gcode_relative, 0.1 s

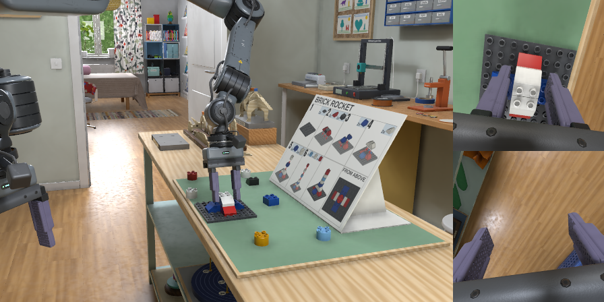R 532 -311 933, 7 10 -99, 22 -97 -8, 94. L 407 241 857, 23 -11 -97, -45 -89 0, 44. Base. Camera 1183 -525 1235, -69 68 -23, 70 71 0

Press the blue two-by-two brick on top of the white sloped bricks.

T2 G91 G1 X0.0 Y1.4 Z5.0
